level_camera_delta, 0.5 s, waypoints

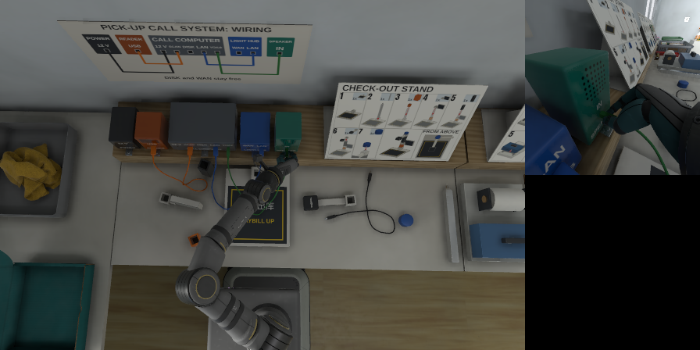R 78 1179 339, -6 70 71, 100 0 8, 0, tips 13 34 103, 13 50 105, 6 38 53. Base. Camera 1314, 0 98 22, 100 0 0

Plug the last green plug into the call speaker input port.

R500500498500499500500t503523489i505473487m500501499 B500501500
